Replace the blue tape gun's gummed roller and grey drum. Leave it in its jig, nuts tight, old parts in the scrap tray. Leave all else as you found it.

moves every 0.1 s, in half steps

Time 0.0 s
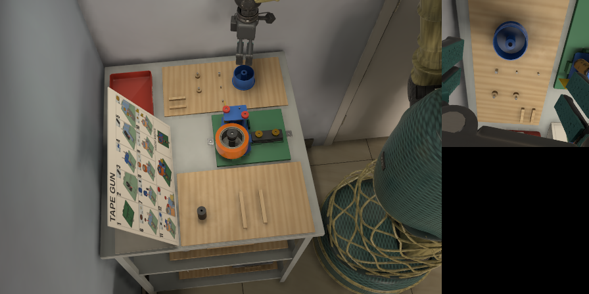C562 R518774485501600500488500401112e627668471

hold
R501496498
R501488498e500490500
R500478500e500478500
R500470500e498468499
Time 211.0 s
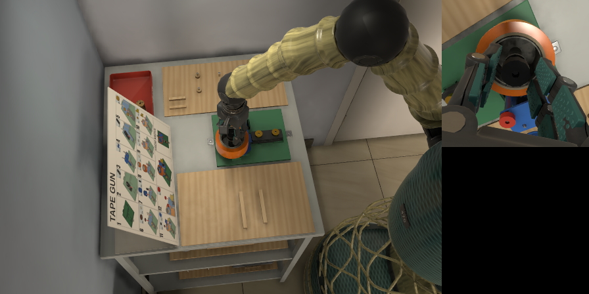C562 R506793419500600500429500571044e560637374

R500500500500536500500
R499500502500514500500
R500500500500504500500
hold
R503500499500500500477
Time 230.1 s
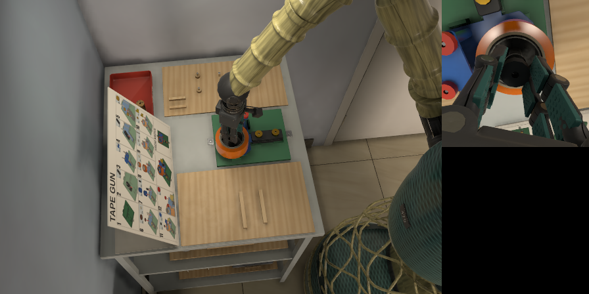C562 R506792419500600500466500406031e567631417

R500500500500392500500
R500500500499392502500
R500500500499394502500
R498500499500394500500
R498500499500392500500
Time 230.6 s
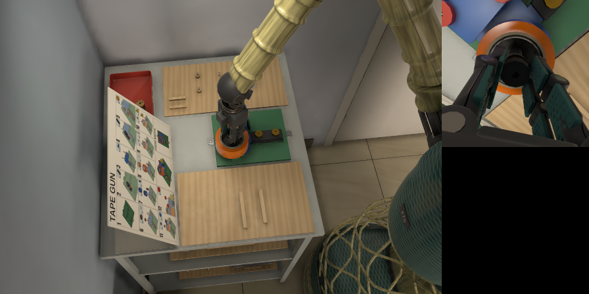C562 R506792419501600500563500422031e571636440

R498500499499394502500
R500500500499394502500
R500500500499400502500
R500498500499428502500e512534563
R500500500499462502513
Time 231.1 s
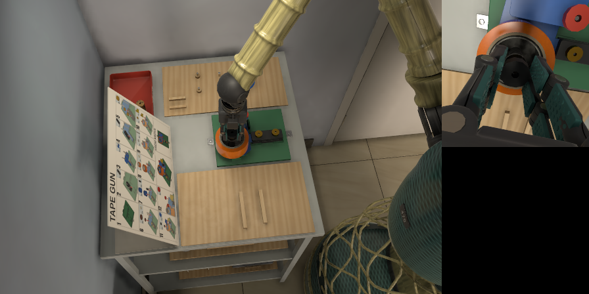C562 R506792419501600500600499502031e575645461

R498500499499484502500
R500500500
R503498499
hold
R501500498
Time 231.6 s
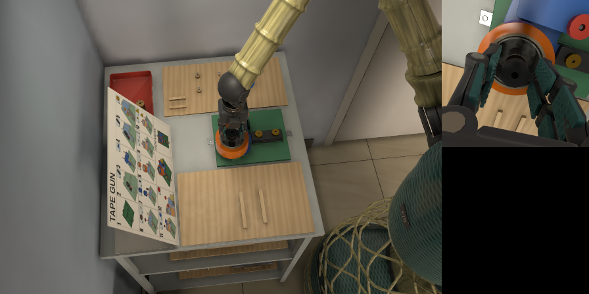C562 R506792419500600500600500509044e576646463

R499500497
hold
hold
R503500499500546500500
R501500498500592500500
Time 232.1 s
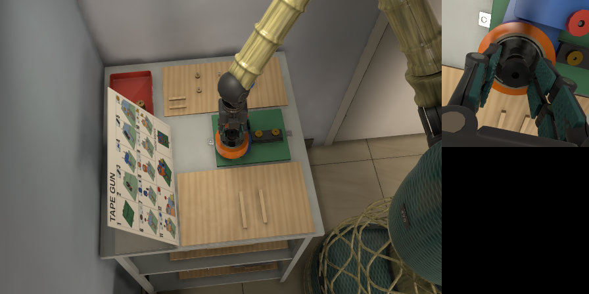C562 R506792419500600500600500495044e575644460

R499498496501606498500
R501498498500608500500
R502500501500608500500e489468420
R500498500498606499500
R500498500498606499500
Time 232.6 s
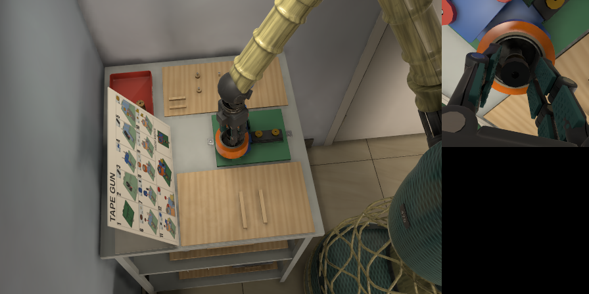C562 R506792419500600500548500412044e571634437

R500498500500606500500
R501500498500606500500
R501500498500608500500
R500500500500606500500
R500500500500606500500
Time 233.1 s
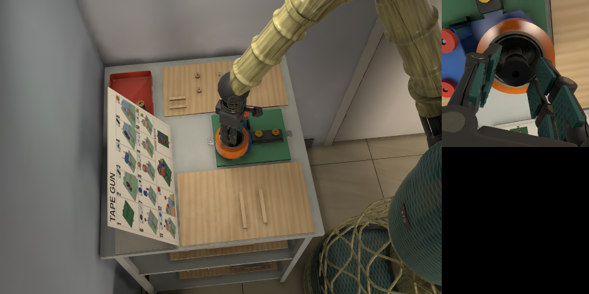C562 R506792419500600500450500413044e567630414

R501498498498608499500
R501498498498606499500
R502500501500604500500
R500502500500606500500e485508425
R501500498500606500500
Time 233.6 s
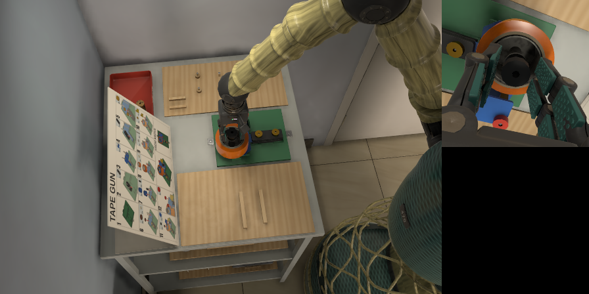C562 R506792419500600500400500498044e564631393

R500498500500606500500
R502500501498608499500
R501500498498602499500
R501500498500572500500
R500500500500536500500
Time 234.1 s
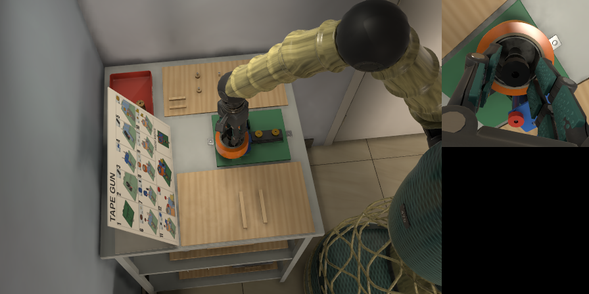C562 R506792418500600500438500578044e560637373

R499498502500514500500
R500500500
hold
R501500498500498500477
hold
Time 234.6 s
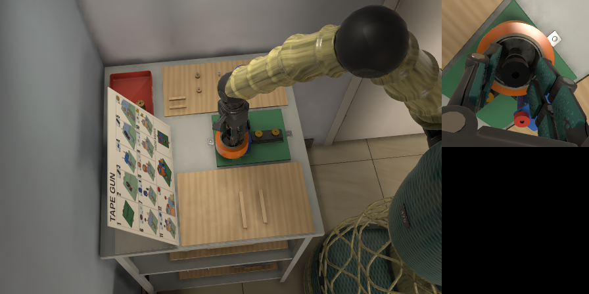C562 R506792418500600500442500582039e560637371

hold
hold
R500500500500492500500
R500500500500456500500
R502500501500414500500
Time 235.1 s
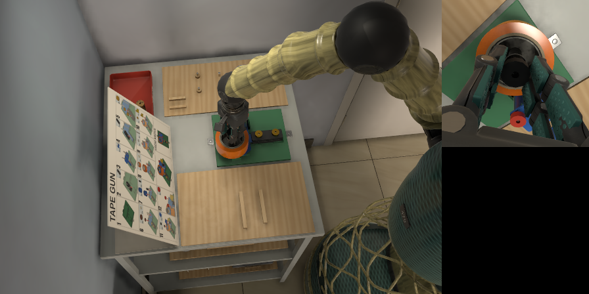C562 R506792418500600500432500573031e560636375

R502500501500394500500
R500500500502394501500
R500498500502392501500e515484587
R500498500500392500500
R500498500500392500500
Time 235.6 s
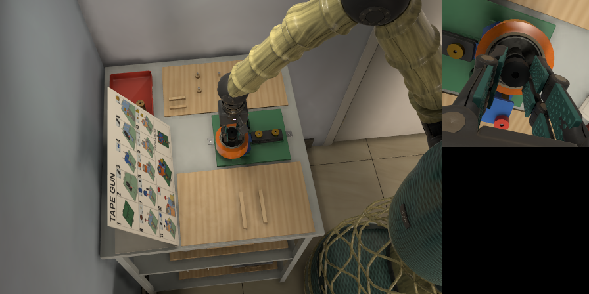C562 R506792418500600501402500480031e564631397

R500498500500394500500
R500498500500394500500
R500498500500392500500
R500498500500394500500
R498498499500394500500
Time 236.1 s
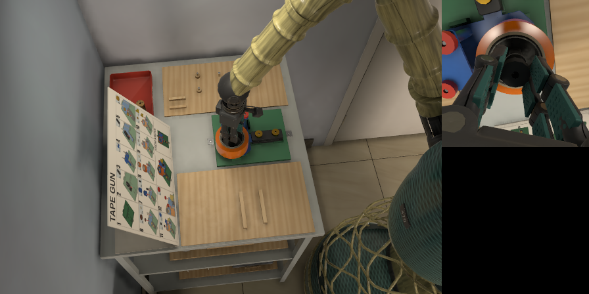C562 R506792419500600500458500409031e568630418

R498498499500394500500
R498498499500394500500
R500498500500394500500
R500498500499394502500e516526590
R500498500499392502500
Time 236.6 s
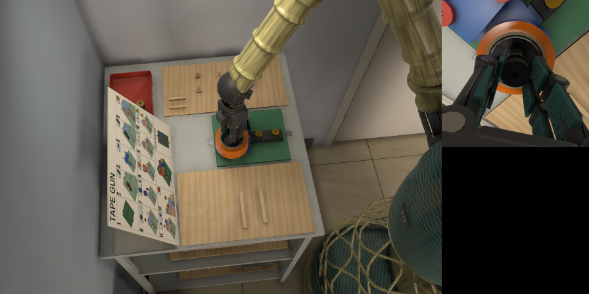C562 R506792419500600500563500422031e572635440

R500498500499394502500e515536592
R498498499501394503500
R498498499501400503500e515542581
R500498500499428502500
R500498500499462502512
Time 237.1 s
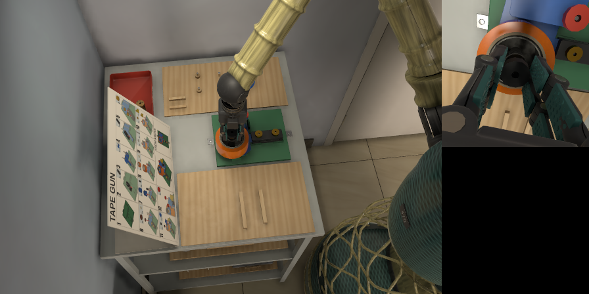C562 R506792419501600500600499502031e575646462

hold
hold
R503500499500500500500
R501500498500508500500
R501500498500546500500
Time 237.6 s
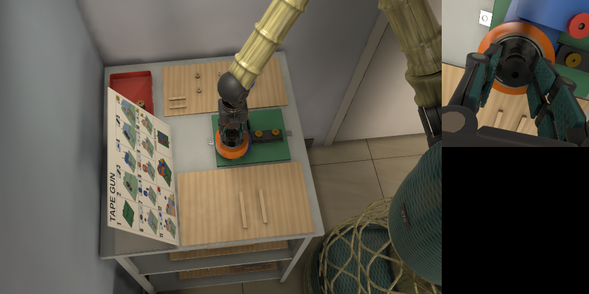C562 R506792419500600500600500509043e575646463

R501500498500588500500
R501498496500606500500
R501498496500610500500
R500498500498608499500e487468420
R499500502498610499500
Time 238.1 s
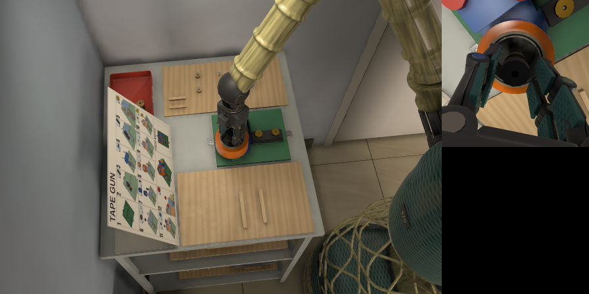C562 R506792419500600500564500423043e572635441

R500500500500608500500
R501498498500608500500e488482418
R501498498500608500500
R502500501500608500500
R500500500500610500500
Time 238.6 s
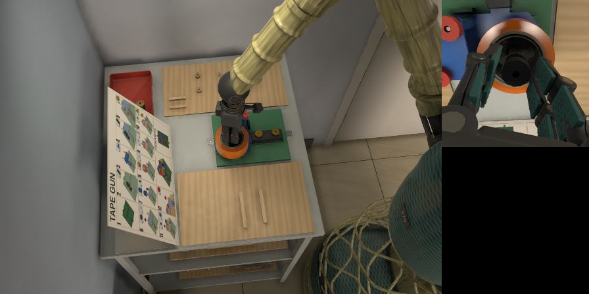C562 R506792419500600500465500406043e568630418

R501498498498602499500
R501498498500574500500
R500500500500542500500
R500500500500518500500
hold
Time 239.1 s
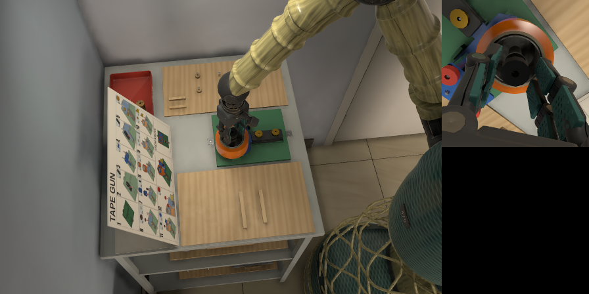C562 R506792419500600500418500443043e566630405

hold
R501500498500500500478
R500500500
hold
hold
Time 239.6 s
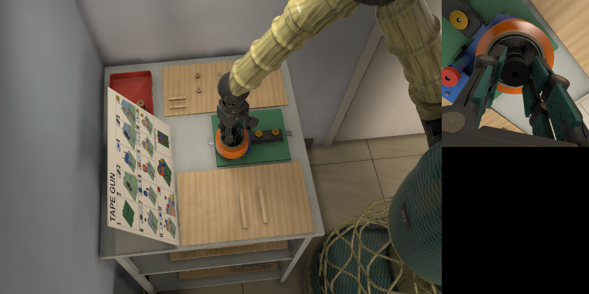C562 R506792419500600500418500443031e566630405

hold
hold
R500500500500452500500
R500500500500406500500e511502573
R500500500500392500500
R500500500500390500500
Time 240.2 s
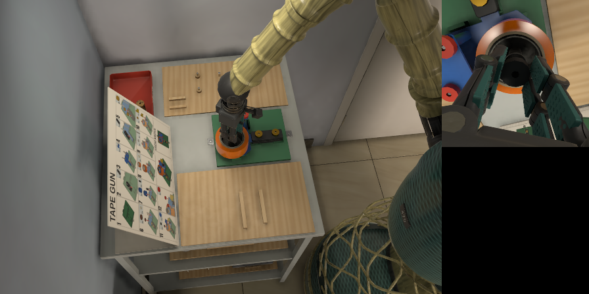C562 R506792419500600500461500408031e568630417

R500500500500392500500
R500500500502396501500e512516582
R500500500502426501500
R500498500500458500500
R501494498500482500500
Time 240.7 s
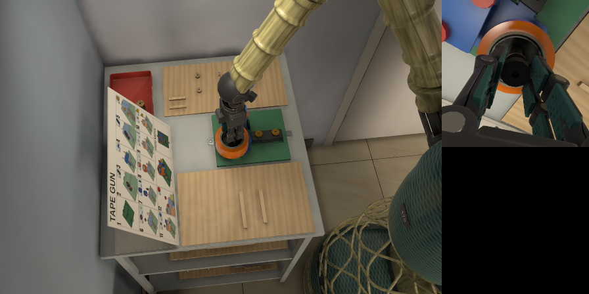C562 R506792419500600500538500407031e571634435

R500490500
R500488500
R501486498
hold
hold
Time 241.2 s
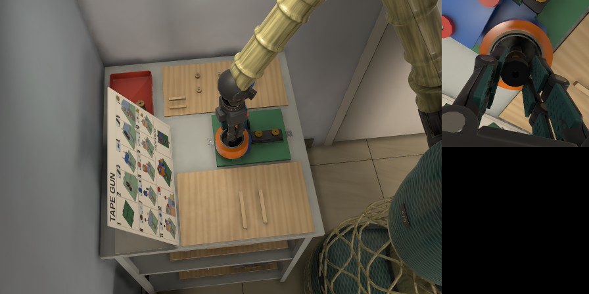C562 R506789419500600500539500408031e573632435

hold
R501486498
R502472494500504500500
R510472484500514500500
R515482474500526500500
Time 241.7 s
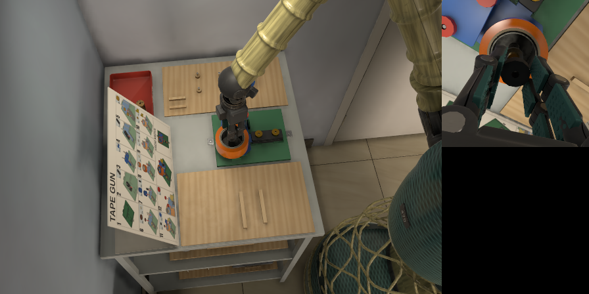C562 R507785417500600500535500406031e576630434

R516498465500532500500
R519512462500534500500
R521518463500536500500
R519518462498536499500
R520518460498536499500
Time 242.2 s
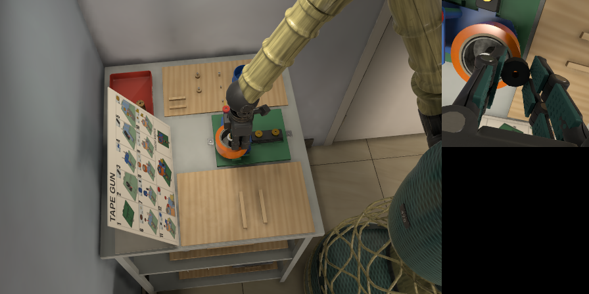C562 R512787407500600500503500400031e574627418

R519520462500536500500
R521526463500536500500
R522532461498536499500
R519544464498534499500
R518558466500532500500
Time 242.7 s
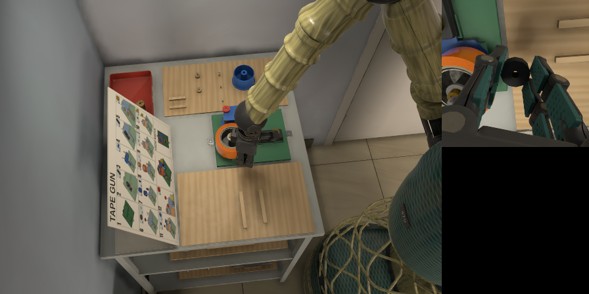C562 R517796397500600500469500405031e567629403

R515564474500526500500
R509560480500518500500
R506554489500510500500
R503548497
R501536498
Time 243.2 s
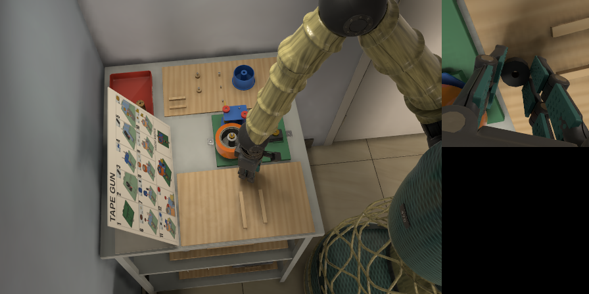C562 R519812393501600500455501411031e555639394

R501524498
R500512500
R500506500499500502512
hold
hold
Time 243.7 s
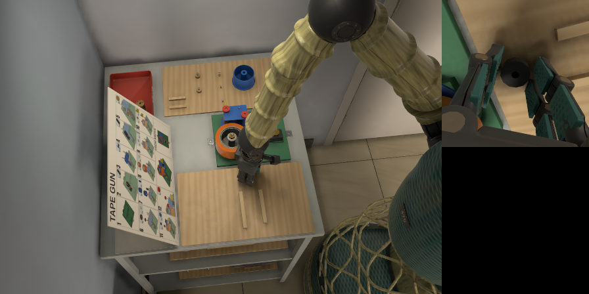C562 R519816393500600500455500411044e551642394

hold
hold
hold
R502486501
R502468501
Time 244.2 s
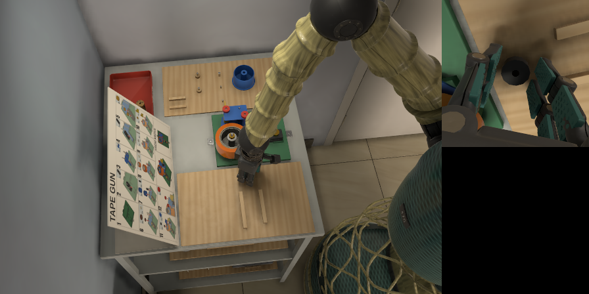C562 R519814393500600500455500411043e552641395

R499442502500504500500
R498424506501508498487
R492420516500516500500
R487424525500524500500
R483444532499530497500
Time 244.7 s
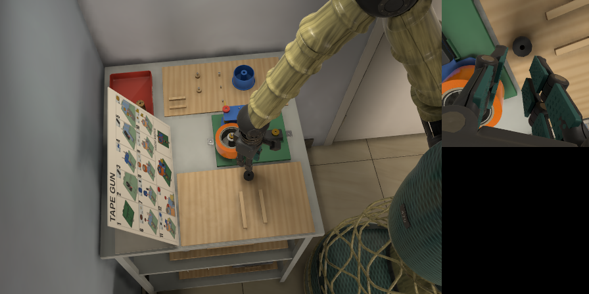C562 R517794397500600500442500418030e568628396

R480464535499534497500
R479478537500536500500e510494508
R480482535502536501500
R481482536500536500500
R481484536500536500500
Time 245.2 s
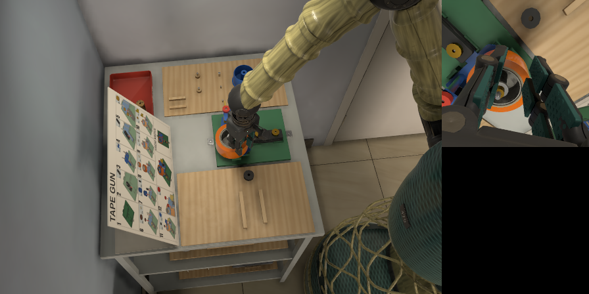C562 R512788407500600499418500442030e571626398

R481486538500536500500
R479486537500536500500
R481486536500536500500
R482486534502534501500
R487490525502526501500
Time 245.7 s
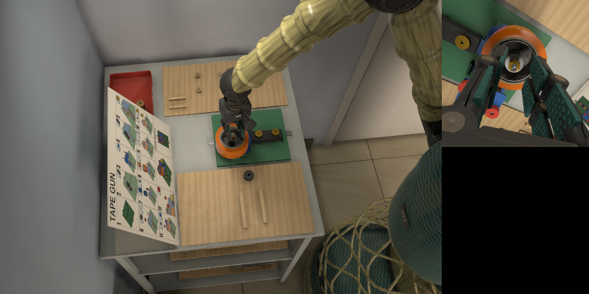C562 R507784417500600500404500472030e571626397

R490494516500516500500
R495496509500508500500
hold
hold
hold
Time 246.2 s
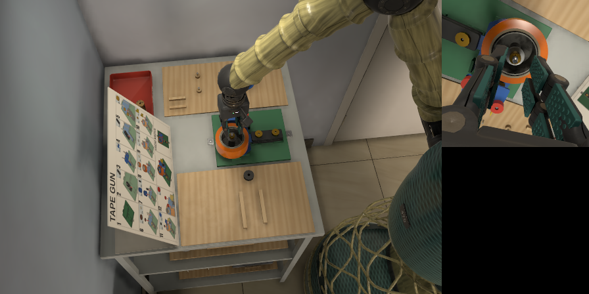C562 R506784419500600500403500477030e570626396

R501514498
R501530498
R501544498
R501546498
R500538500
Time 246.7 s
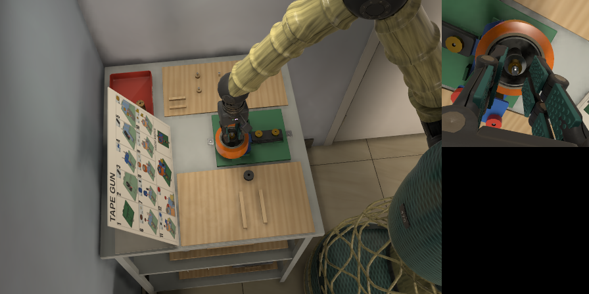C562 R506793418500600500403500477030e564631398

R501526498
R501514498
hold
R500502500
R500500500500500500477
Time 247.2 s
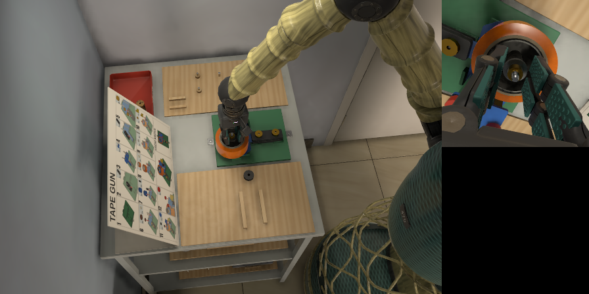C562 R506796418500600500403500477030e561633399

hold
hold
hold
hold
hold
R501486498
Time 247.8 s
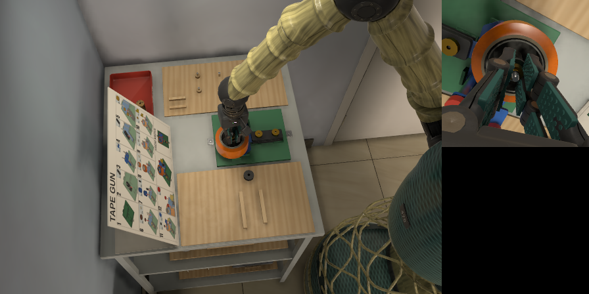C562 R506796418500600500403500477013e561633399

R501470498
R502448501
R503436503
R509444516
R519466532
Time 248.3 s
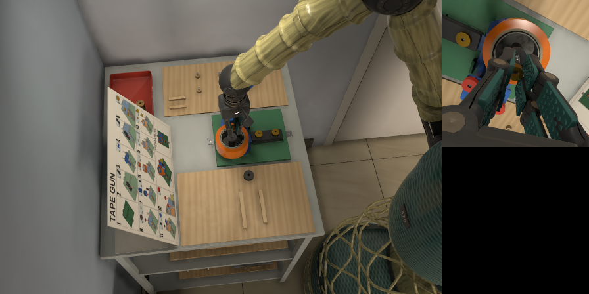C562 R507783420500600500403500477013e571626396

R529494556
R540514575501500498500
R548522584
R548522584e508502570
R550522584
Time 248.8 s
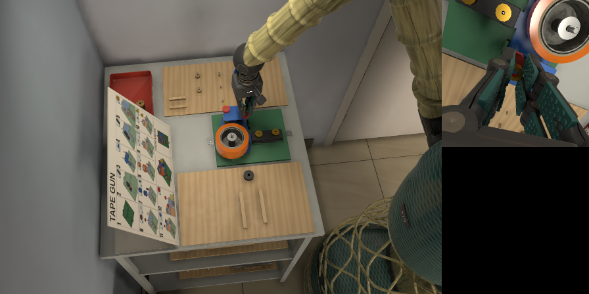C562 R518786439500600499403500477013e574625413

R548526584
R545538579
R543552574
R537560565
R532564555
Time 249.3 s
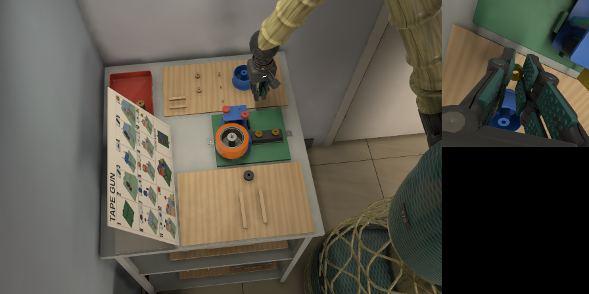C562 R530798460500600499403500477013e573631433

R524560540
R514552526
R508548513
R503546503
R500536500
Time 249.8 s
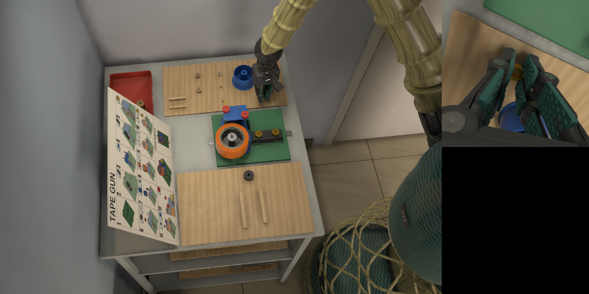C562 R534813467501600500403501477013e566641444

R500524500
R501510498
R501504496500500500517
hold
hold
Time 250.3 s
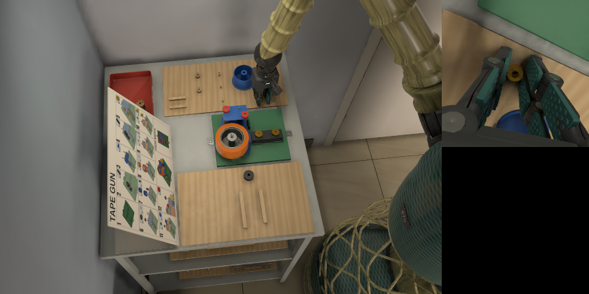C562 R534816467501600500403501477030e564644445

hold
hold
hold
R500484500
R501464498
R496440488
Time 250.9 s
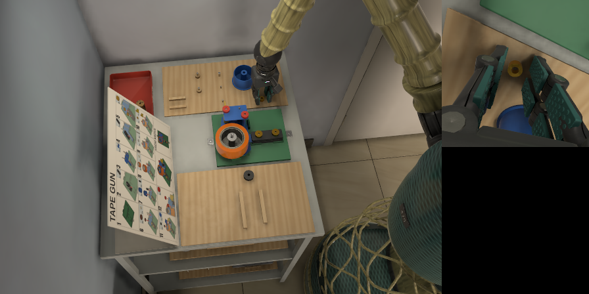C562 R534813467501600500403501477030e566641444

R487424477500500500506
R477416456500500500500
R468420438
R459430427
R457442422e515470425
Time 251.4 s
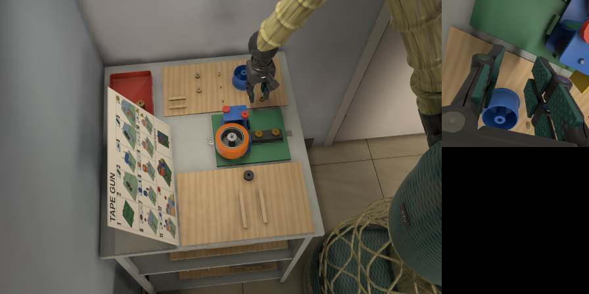C562 R527792454500600500403500477036e574628424

R451464414e500484430
R447484406e485498432
R444494403
R447496406
R454496417
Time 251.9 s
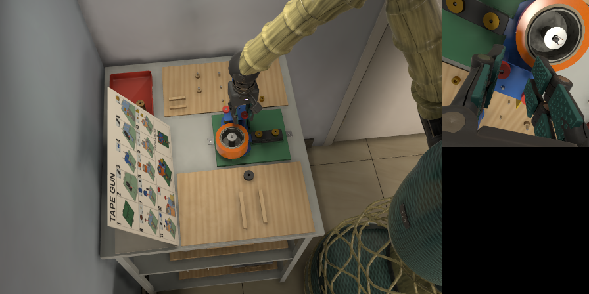C562 R513787429501600501403501477036e571627404

R463496435
R475498456
R484500473
R492498487
R499498497
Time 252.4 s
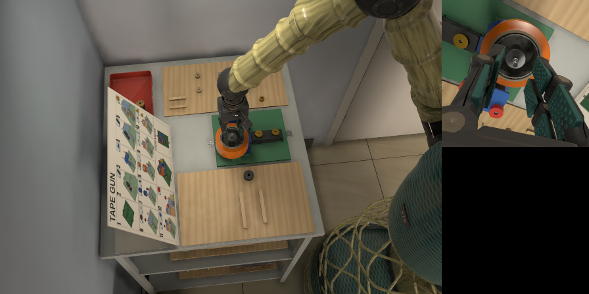C562 R506786418501600500403501477036e568628395

hold
hold
R500514500
R500528500
R500540500
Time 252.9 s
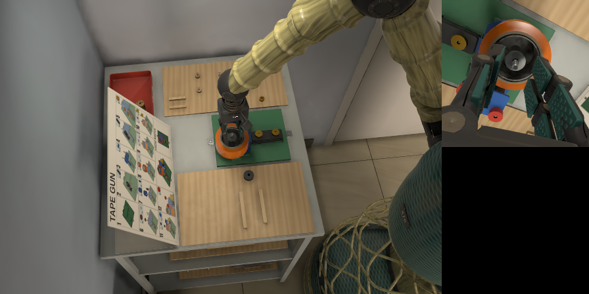C562 R506789418500600500403500477036e566629397

R500544500
R500536500
R501524498
R501512498
R502506501
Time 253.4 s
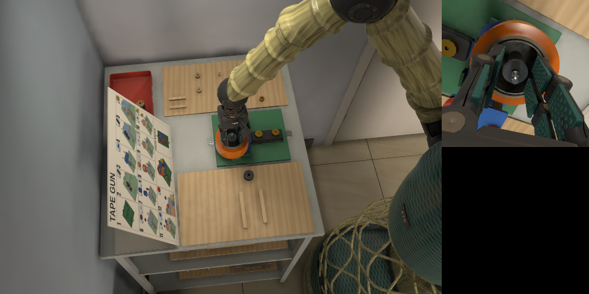C562 R506798418500600500403500477036e560634399

R502502501
hold
hold
R500502500502500501481
hold
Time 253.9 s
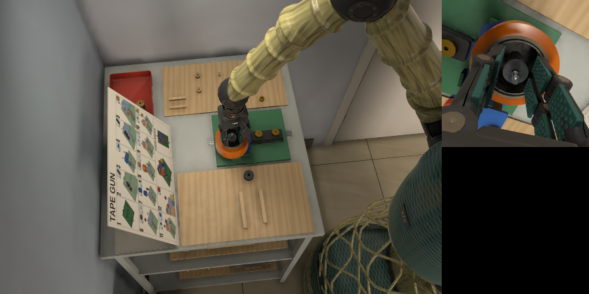C562 R506798418500600500403500477033e560634399

hold
hold
hold
hold
R500486500
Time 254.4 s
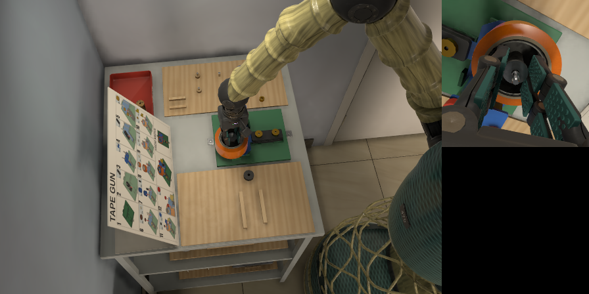C562 R506798419500600500403500477027e560634399

R500468500
R502446501
R505434504
R514446522
R526470542
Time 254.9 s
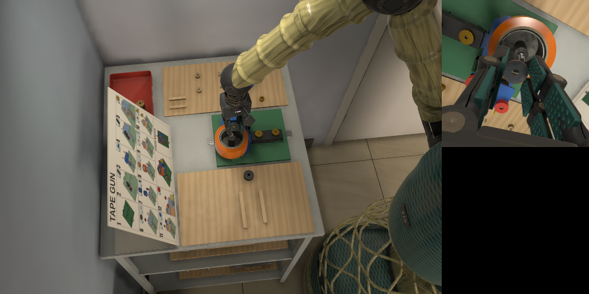C562 R508784422499600501403500477027e570627397

R536498567
R545514585
R553520592
R554520590e514502578
R553526588e510508577
